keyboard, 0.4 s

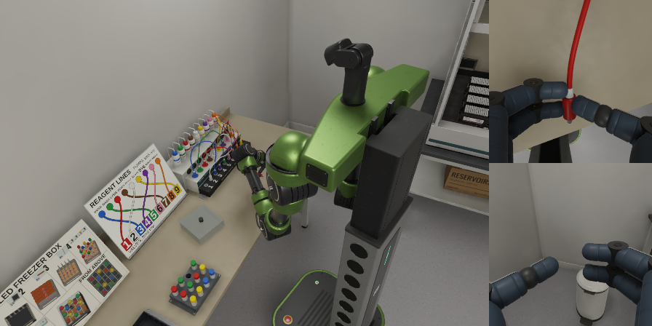R 459 1192 1569, 15 6 99, 99 -8 -15, 22, tips 0 -20 130, 12 19 131, -12 19 131. L -21 1225 1285, 2 98 20, 78 -14 61, 3, tips 0 9 125, 12 -11 130, -12 -12 132. Base. Camera 2121, -5 67 74, 100 7 0

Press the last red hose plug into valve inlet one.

L> a59 r15 s5 i25 e1 j13 x3
